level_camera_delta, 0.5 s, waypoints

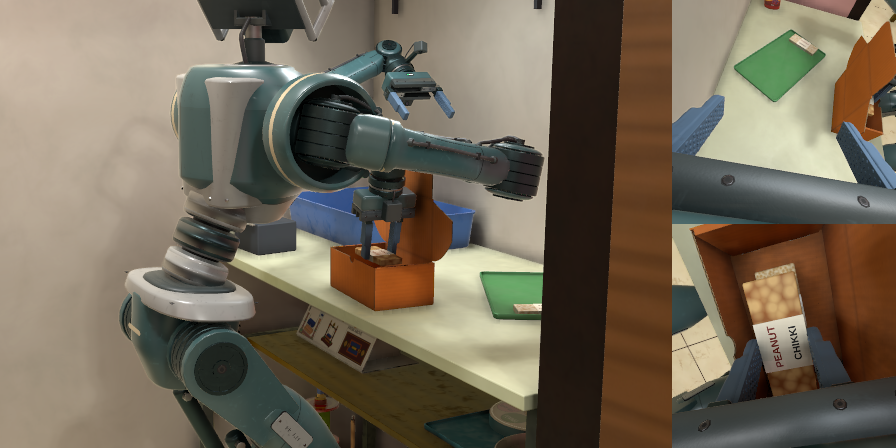R 83 399 1859, -8 98 19, 92 0 39, 44. L 203 163 2218, 39 58 -72, -88 0 -48, 110. Base. Camera 1231, 0 18 98, 100 0 0

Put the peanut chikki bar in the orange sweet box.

R500544508500500500493 L500500500 B500500500
